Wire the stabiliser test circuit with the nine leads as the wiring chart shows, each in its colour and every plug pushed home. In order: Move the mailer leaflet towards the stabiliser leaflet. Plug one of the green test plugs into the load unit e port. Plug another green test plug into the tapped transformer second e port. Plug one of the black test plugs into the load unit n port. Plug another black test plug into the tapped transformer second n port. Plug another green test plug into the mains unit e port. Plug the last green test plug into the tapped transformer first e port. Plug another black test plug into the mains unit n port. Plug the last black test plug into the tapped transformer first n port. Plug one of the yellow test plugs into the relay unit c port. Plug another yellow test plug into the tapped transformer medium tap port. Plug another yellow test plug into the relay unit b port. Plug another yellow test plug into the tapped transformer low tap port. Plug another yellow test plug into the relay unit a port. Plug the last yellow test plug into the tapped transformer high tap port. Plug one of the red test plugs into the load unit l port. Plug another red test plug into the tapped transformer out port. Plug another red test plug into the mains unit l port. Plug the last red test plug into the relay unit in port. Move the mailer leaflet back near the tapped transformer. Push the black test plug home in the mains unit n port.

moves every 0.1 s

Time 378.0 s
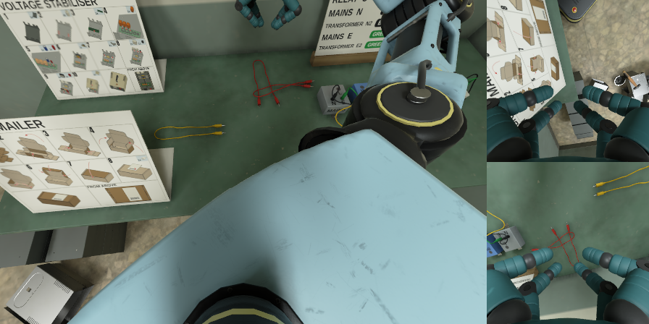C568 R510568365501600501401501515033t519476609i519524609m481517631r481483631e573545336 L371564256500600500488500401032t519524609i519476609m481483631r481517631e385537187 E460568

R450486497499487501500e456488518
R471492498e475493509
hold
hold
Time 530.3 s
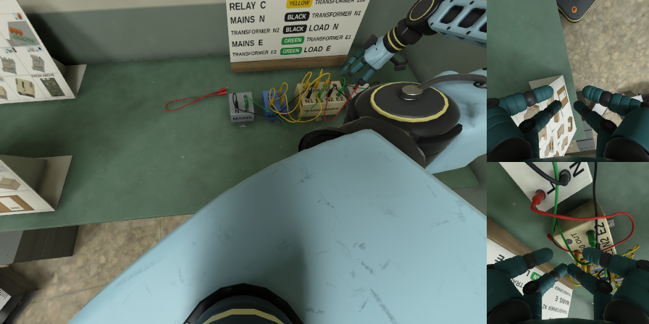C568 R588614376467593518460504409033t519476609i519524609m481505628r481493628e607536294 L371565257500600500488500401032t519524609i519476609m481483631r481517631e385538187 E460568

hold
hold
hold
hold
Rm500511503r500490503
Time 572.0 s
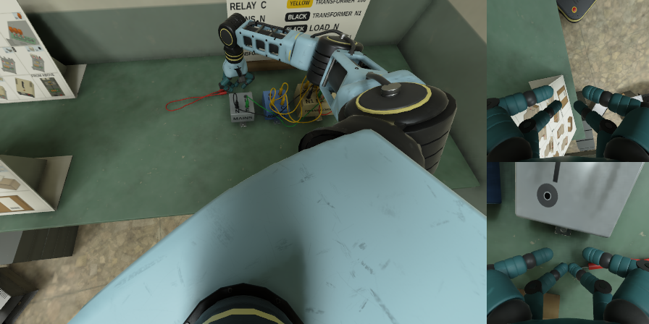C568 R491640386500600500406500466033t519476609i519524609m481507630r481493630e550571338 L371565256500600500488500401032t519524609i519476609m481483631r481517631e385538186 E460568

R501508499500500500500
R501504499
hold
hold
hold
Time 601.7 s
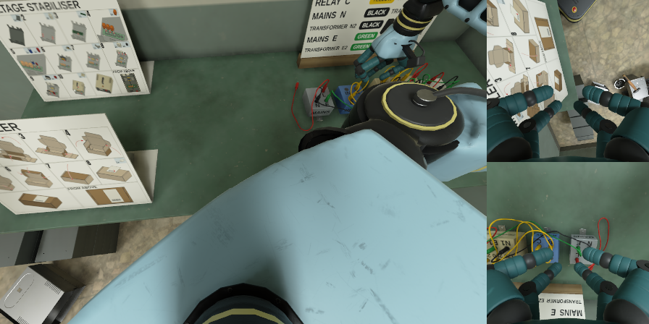C568 R586596353500600499400500491033t519476609i519524609m481517631r481483631e610538280 L371566257500600500488500401032t519524609i519476609m481483631r481517631e385538187 E460568

R477511517501552501500
R477512516501552501500
R478513517500552500500
R479513517500552500500e495505527
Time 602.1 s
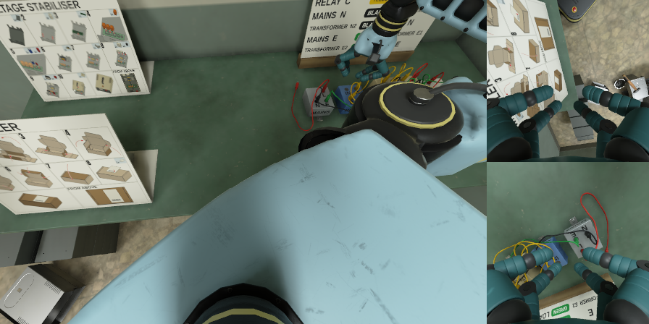C568 R579600359500600500411500546033t519476609i519524609m481517631r481483631e609538288 L371566257500600500488500401032t519524609i519476609m481483631r481517631e385538187 E460568

R481513518500552500500
R482513518501552500500
R483514518501552500500
R484514519501552500500
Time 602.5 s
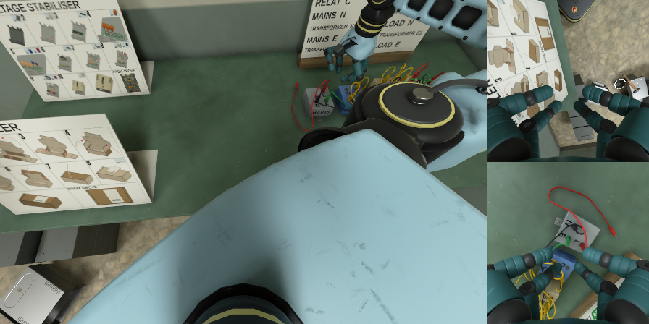C568 R573604365500600500450501587033t519476609i519524609m481517631r481483631e607539296 L371566257500600500488500401032t519524609i519476609m481483631r481517631e385538187 E460568

R485515519501552501500
R486515519501552501500
R487515519501552500500
R489515520500552500500
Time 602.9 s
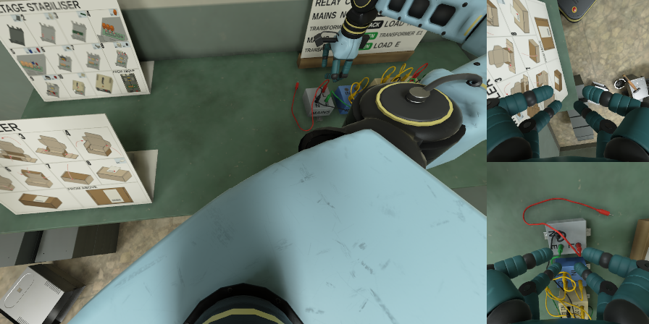C568 R568609371500600500505500600033t519476609i519524609m481517631r481483631e604540304 L371566257500600500488500401032t519524609i519476609m481483631r481517631e385538187 E460568

R490515520501552500500e489508523
R491516520501552500500e489509521
R491516520501552500500
R491517520501552500500
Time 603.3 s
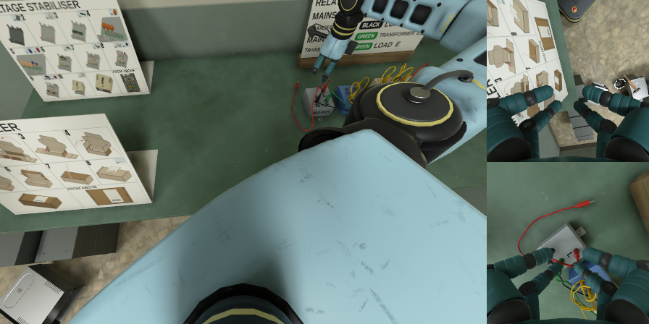C568 R566614377500600499552501586033t519476609i519524609m481517631r481483631e600542311 L371566257500600500488500401032t519524609i519476609m481483631r481517631e385538186 E460568

R491517520501552500500
R491518520501552500500
R490519521501552500500
R488522522501551500500
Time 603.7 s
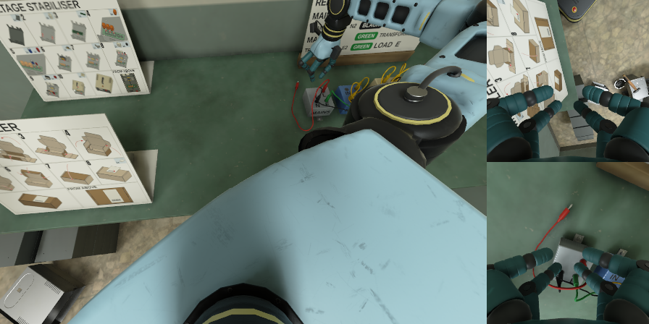C568 R562621385500600500593500537033t519476609i519524609m481517631r481483631e595544318 L371565257500600500488500401032t519524609i519476609m481483631r481517631e385538186 E460568

R485526525501551500500
R482531527500550500500
R483535524501542500500
R486537518501532500500
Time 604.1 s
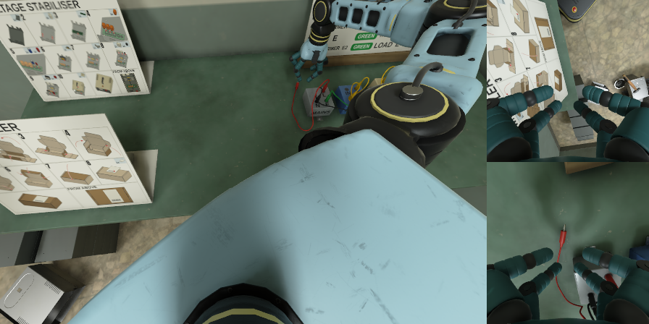C568 R557631393500600499599500487033t519476609i519524609m481517631r481483631e587548327 L371565256500600500488500401032t519524609i519476609m481483631r481517631e385538186 E460568

R491528510501520500500
R496516504
hold
hold
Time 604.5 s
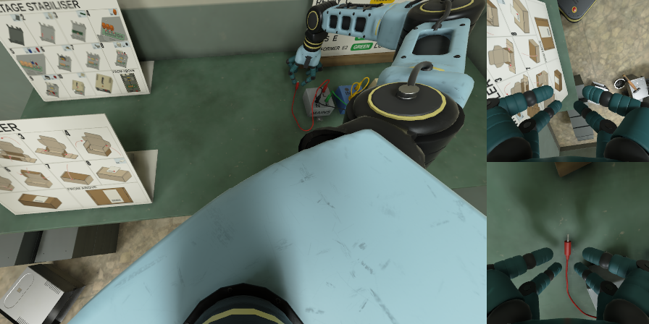C568 R555636395499600499597500474033t519476609i519524609m481517631r481483631e583551330 L371565256500600500488500401032t519524609i519476609m481483631r481517631e385538186 E460568

hold
hold
R501508505501501499500
R502517509501503499500
R502521509
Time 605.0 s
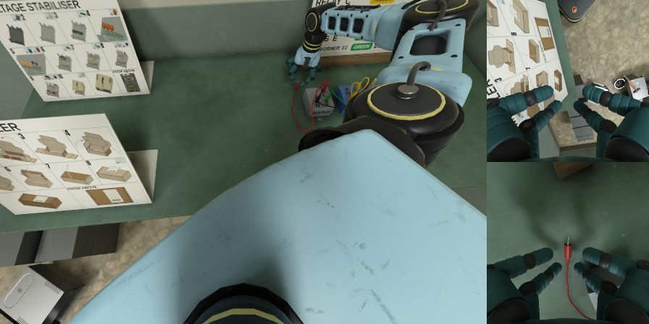C568 R556639397500600500596500473033t519476609i519524609m481517631r481483631e581552331 L371565256500600500488500401032t519524609i519476609m481483631r481517631e385538186 E460568

R501519505
R501512501
hold
hold
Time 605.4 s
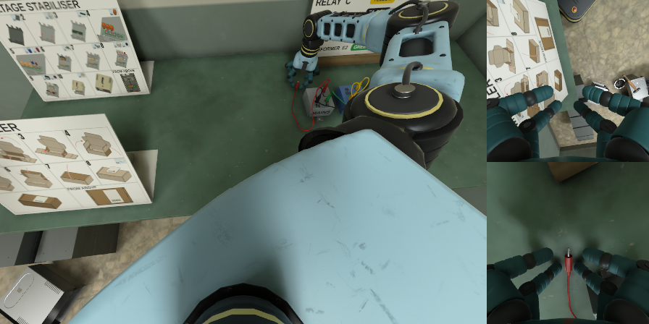C568 R556643398500600500596500472033t519476609i519524609m481517631r481483631e578555332 L371565256500600500488500401032t519524609i519476609m481483631r481517631e385538186 E460568

R501501499
hold
hold
Rm500491500r500508500
Rm500485495r500515495
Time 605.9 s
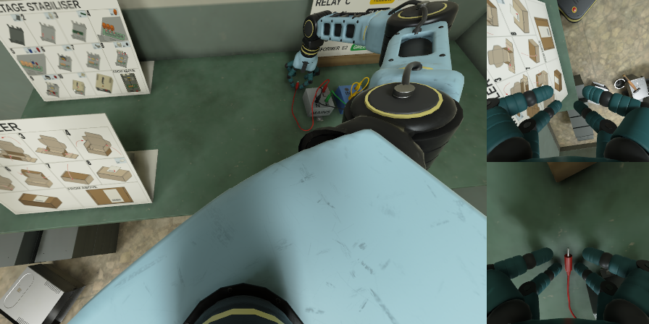C568 R556643398500600500596500472033t519476609i519524609m481517631r481483631e578555333 L371566257500600500488500401032t519524609i519476609m481483631r481517631e385538187 E460568

hold
Rm500493497r500508497
hold
Rr500506498
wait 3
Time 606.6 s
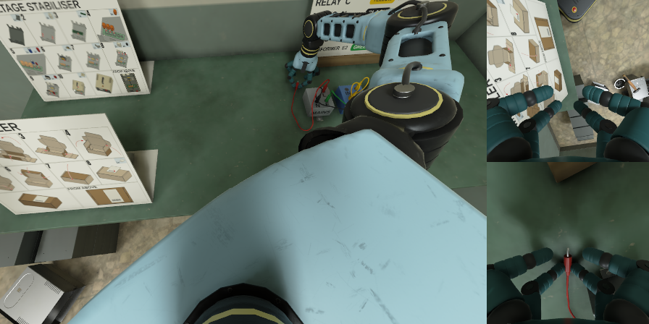C568 R556644398500600500596500472033t519476609i519524609m481511630r481488630e578555333 L371565256500600500488500401032t519524609i519476609m481483631r481517631e385538186 E460568

R498488500
R492477501500499500500
R472474500500495500500e496491504
R452480500
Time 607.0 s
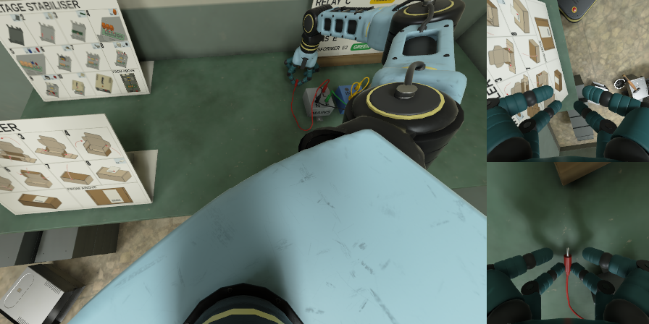C568 R553639398500600500596500473033t519476609i519524609m481511630r481488630e579553332 L371565256500600500488500401032t519524609i519476609m481483631r481517631e385538186 E460568

R449488516500508500500
R457495533500522500500
R471505539500517500500
R481514532500502500500
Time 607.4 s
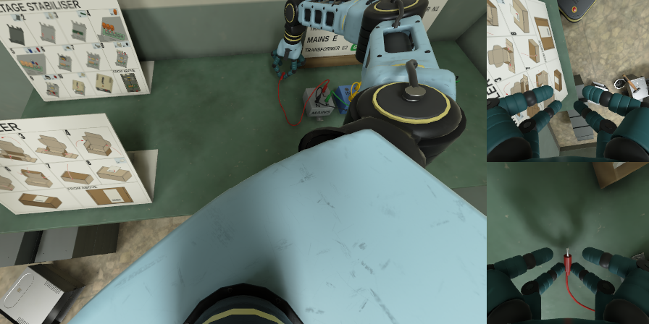C568 R539637406500600500592500461033t519476609i519524609m481511630r481488630e565556339 L371566257500600500488500401032t519524609i519476609m481483631r481517631e385538186 E460568

R490519515501484500500
R496518500501474500500
R499512494501477500500
hold
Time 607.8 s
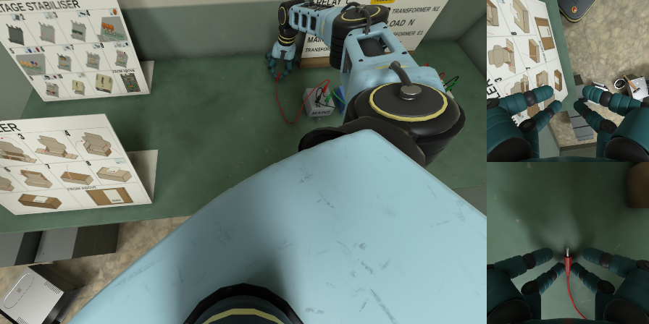C568 R537642409500600500598500480033t519476609i519524609m481511630r481488630e557560340 L371565256500600500488500401032t519524609i519476609m481483631r481517631e385538186 E460568

R501502497501494500500
hold
hold
hold
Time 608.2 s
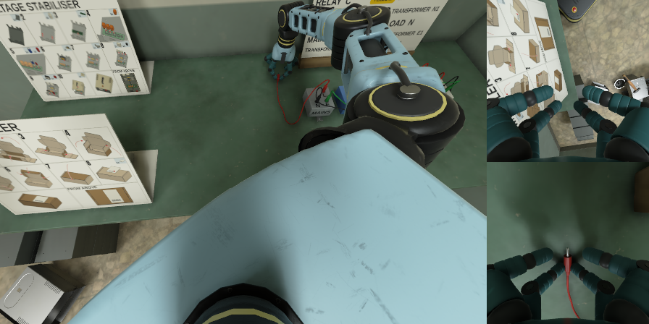C568 R537643409500600500599500485033t519476609i519524609m481511630r481488630e557560340 L371565256500600500488500401032t519524609i519476609m481483631r481517631e385538186 E460568

Rm500505500r500496500
Rm500509500r500494500
R500499498m500508499r500491500
Rm500506500r500496500
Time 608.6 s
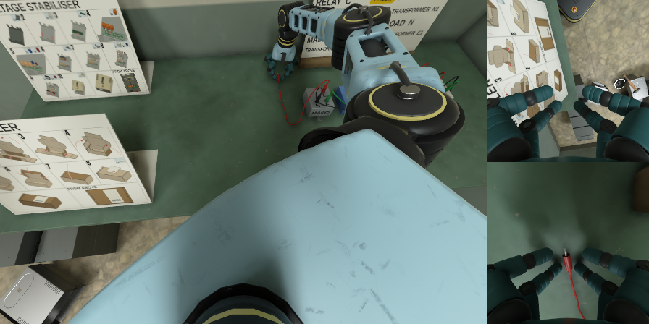C568 R537643409500600500599500485033t519476609i519524609m481517630r481483630e557560340 L371565256500600500488500401032t519524609i519476609m481483631r481517631e385538186 E460568

Rm500499500r500500501
Rm500497501r500503500
hold
Rr500502500
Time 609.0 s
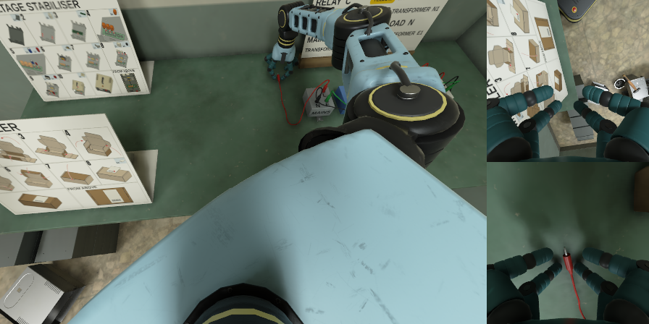C568 R537643409500600500599500485033t519476609i519524609m481517631r481484631e558560340 L371565256500600500488500401032t519524609i519476609m481483631r481517631e385538186 E460568

hold
hold
Rm500499500
hold
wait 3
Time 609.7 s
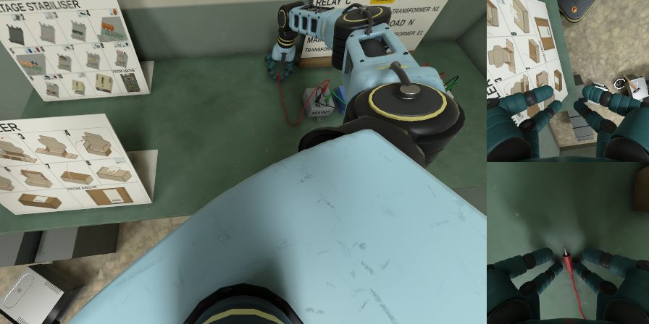C568 R537643409500600500599500485033t519476609i519524609m481515631r481484631e558560340 L371565256500600500488500401032t519524609i519476609m481483631r481517631e385538186 E460568

R500499498e500507498
Re500512497
Re500516496
Re499518495
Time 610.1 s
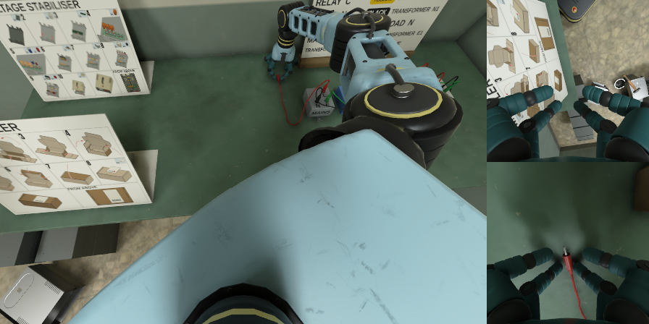C568 R536643409500600500599500485033t519476609i519524609m481515631r481484631e558563339 L371566256500600500488500401032t519524609i519476609m481483631r481517631e385538186 E460568

Re497519495
Re496519494
Re495519494
Re493519494
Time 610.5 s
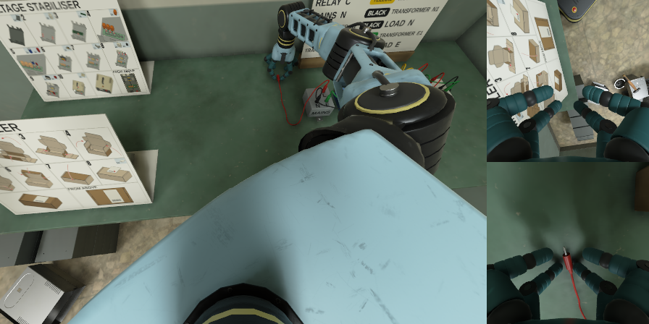C568 R536643409500600500599500485033t519476609i519524609m481515631r481484631e558569337 L371566256500600500488500401032t519524609i519476609m481483631r481517631e385538186 E460568

Re491519494
Re489519494
Re486518495
R501499499e484518495
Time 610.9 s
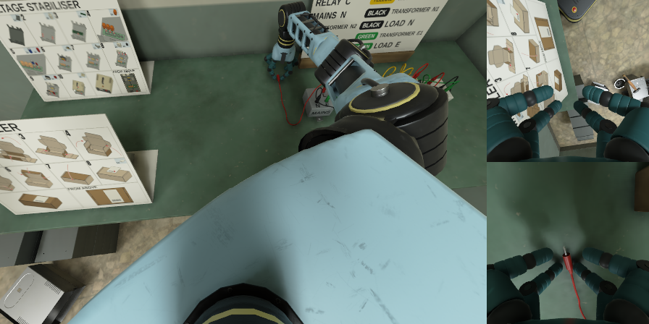C568 R536643409500600500599500485033t519476609i519524609m481515631r481484631e555575335 L371566256500600500488500401032t519524609i519476609m481483631r481517631e385538186 E460568

Re482516495
Re480515495
Re478513496
Re477511496
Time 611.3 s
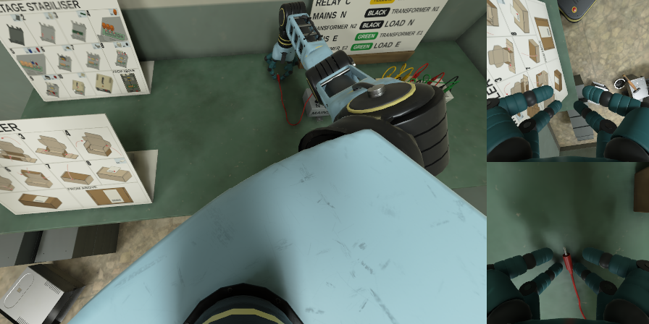C568 R537643409500600500599500485033t519476609i519524609m481515631r481485631e550580333 L371566256500600500488500401032t519524609i519476609m481483631r481517631e385538186 E460568

Re475509497
Re474506498
R499499498505500498500e478518489
R499497496516500497500
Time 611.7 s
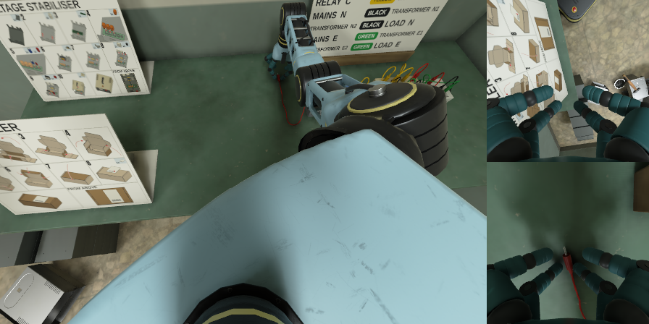C568 R537643409499600500599501485033t519476609i519524609m481515631r481485631e543583332 L371566256500600500488500401032t519524609i519476609m481483631r481517631e385538186 E460568

R500495494526500495500
R501494491536500494500
R500493489541500493500
R499494487545500493500
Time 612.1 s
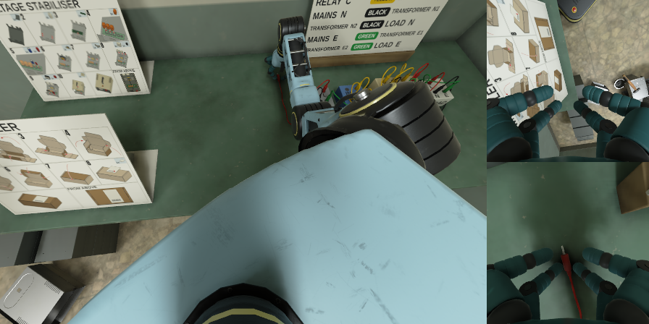C568 R537642408506594533599499485033t519476609i519524609m481515631r481485631e545601315 L371565256500600500488500401032t519524609i519476609m481483631r481517631e385538186 E460568

R497495486546499493500r500500501
R497497486547499493500
R496499486547499493500
R497501486548499492500
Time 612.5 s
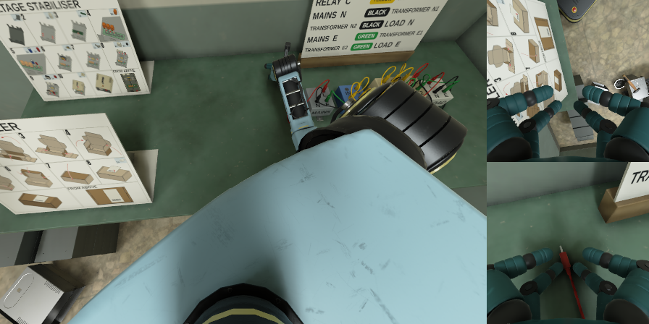C567 R538640405513566574599499483033t519476609i519524609m481515631r481485631e548611291 L371565257500600500488500401032t519524609i519476609m481483631r481517631e385538187 E460568

R496502486546499492500
R492503488534497494500
R489503490520496497500
Rr500500499
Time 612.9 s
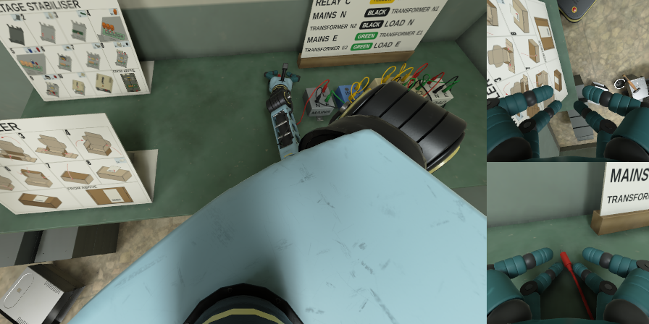C567 R538640402516532594599499484033t519476609i519524609m481515631r481485632e540613276 L371565257500600500488500401032t519524609i519476609m481483631r481517631e385538187 E460568

hold
hold
Rm500500501r500499499
hold
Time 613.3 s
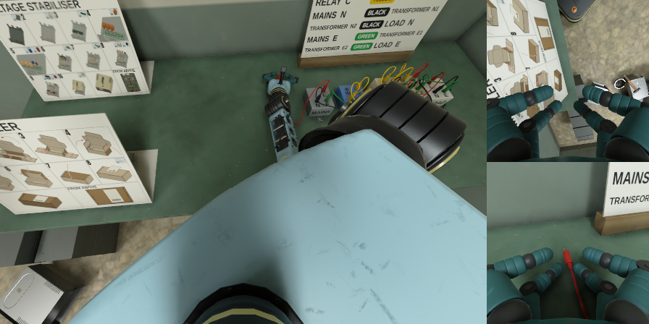C567 R536640402515529595599500485033t519476609i519524609m481515631r481485631e537613274 L371565257500600500488500401032t519524609i519476609m481483631r481517631e385538187 E460568

R500499501500498500500r500498500
R504498501501489500500r500498501
R507497501501478500500r500499501
R507499500500477500500r500500501
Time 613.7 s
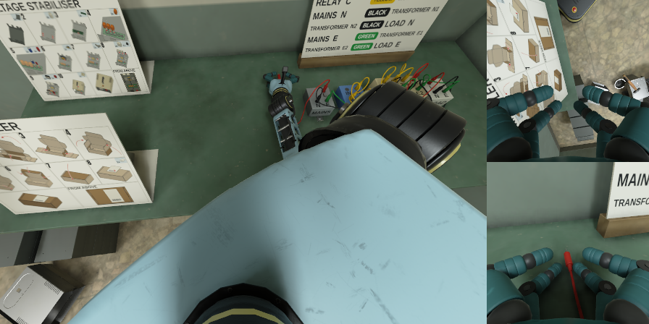C568 R537640402507528596600499493033t519476609i519524609m481515632r481483631e547613275 L371566257500600500488500401032t519524609i519476609m481483631r481517631e386538187 E460568

R504501499r500501500
hold
hold
hold
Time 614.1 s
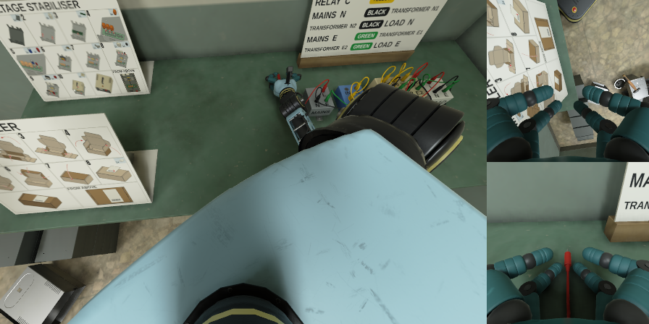C568 R537640402493528596600499507033t519476609i519524609m481515632r481484631e559611276 L371565257500600500488500401032t519524609i519476609m481483631r481517631e385538187 E460568

hold
hold
hold
hold
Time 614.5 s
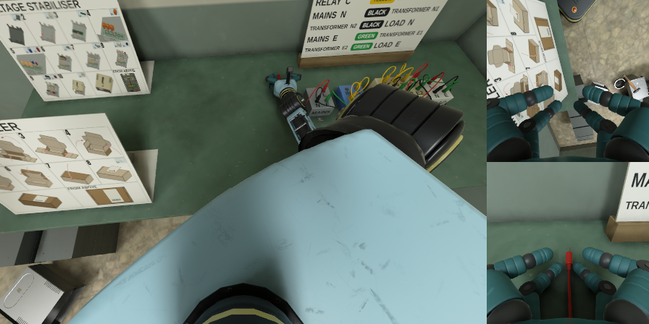C567 R537640402493528596600499508033t519476609i519524609m481515632r481484631e560611276 L371565257500600500488500401032t519524609i519476609m481483631r481517631e385538187 E460568

R502500500
R502501501500500501500
hold
Rm500500499
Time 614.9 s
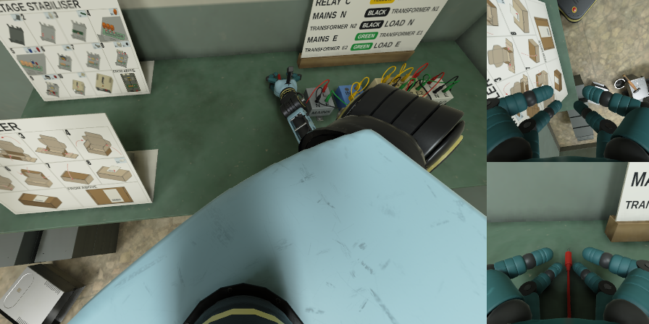C567 R538640402493528596600500508033t519476609i519524609m481515632r481484631e560611277 L371565257500600500488500401032t519524609i519476609m481483631r481517631e385538187 E460568

Rr500501500
hold
Rm500501499r500502501
hold
Rm500492499r500510499
Rm500483493r500517493
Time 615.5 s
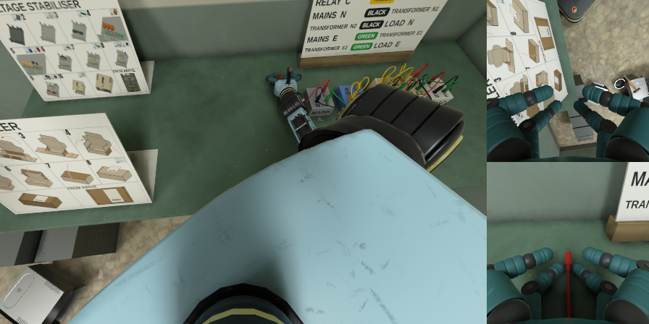C567 R538640403493528596600500508033t519476609i519524609m481513630r481488631e560611277 L371565257500600500488500401032t519524609i519476609m481483631r481517631e385538187 E460568

hold
hold
Rr499510495
Rm500490495r499510495
Rr499511495
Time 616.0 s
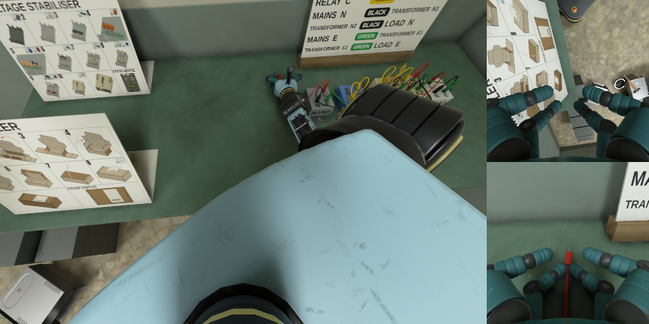C567 R538640403493528596600500508033t519476609i519524609m481509628r481491630e560611277 L371565257500600500488500401032t519524609i519476609m481483631r481517631e385538187 E460568

Rr499511495
Rr499511495
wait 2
R502487501496498500500
R504472502492495499500
R505450503485491499500
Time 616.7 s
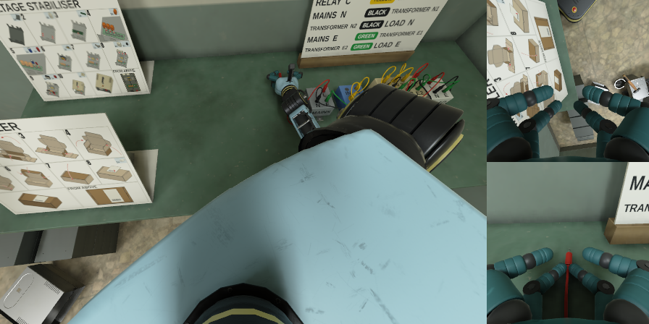C568 R538637403492531595600500509033t519476609i519524609m481509628r481491630e566609279 L371566257500600500488500401032t519524609i519476609m481483631r481517631e385538187 E460568

R506436503479486498500
R505427502471481495500
R504427500466477492500
R503437498461474489500
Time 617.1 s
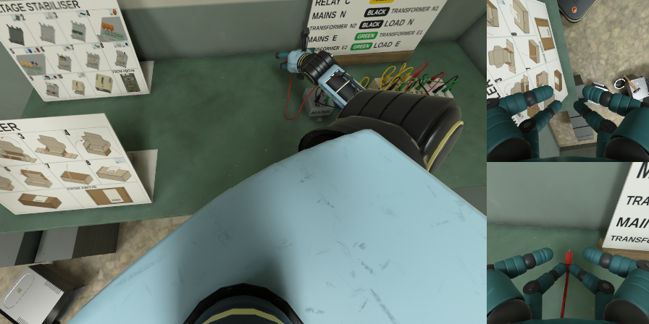C568 R543617404480554582597500524033t519476609i519524609m481509628r481491630e594584295 L371565257500600500488500401032t519524609i519476609m481483631r481517631e385538187 E460568

R505450495459471487500
R513466492459469484500
R524480488460469482500
R536490484462469479500
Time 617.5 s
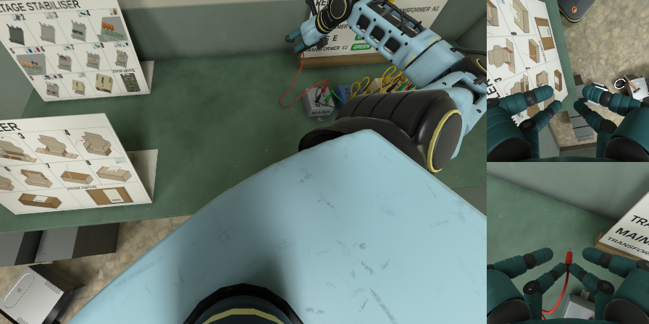C568 R546607403474583549588499548033t519476609i519524609m481508628r481491630e598561311 L371565257500600500488500401032t519524609i519476609m481483631r481517631e385538187 E460568

R546496481464470476500
R554499478467471474500
R559501475469472471500
R564502473473474469500
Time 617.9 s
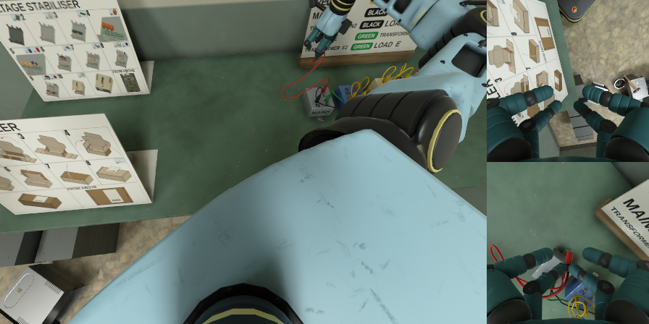C568 R563608395493600503565502576033t519476609i519524609m481508628r481491630e593550321 L371565256500600500488500401032t519524609i519476609m481483631r481517631e385538186 E460568

R568504470476475469500
R570509469481479472500
R569516470485483477500
R553528477490489484500
